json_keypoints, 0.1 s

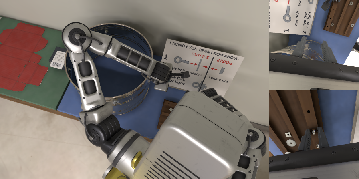R 490 6 45, 0 0 -100, 92 39 0, 20. L 402 188 308, 41 -4 -91, -84 -40 -36, 42. Base. Camera -7 46 1117, 32 25 -91, 64 -77 1
{"right": {"points": [489.4, 6.0, 164.7, 471.3, -2.2, 44.7, 508.2, 13.3, 44.7]}, "left": {"points": [352.5, 192.7, 417.2, 375.2, 176.1, 296.5, 427.9, 200.8, 319.1]}, "base": [0.0, 0.0, 0.000]}

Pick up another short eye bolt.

{"right": {"points": [489.3, 6.0, 164.6, 480.5, 1.7, 44.6, 499.0, 9.4, 44.6]}, "left": {"points": [352.3, 192.6, 417.2, 375.0, 176.0, 296.5, 427.7, 200.7, 319.1]}, "base": [-0.1, 0.0, 0.000]}
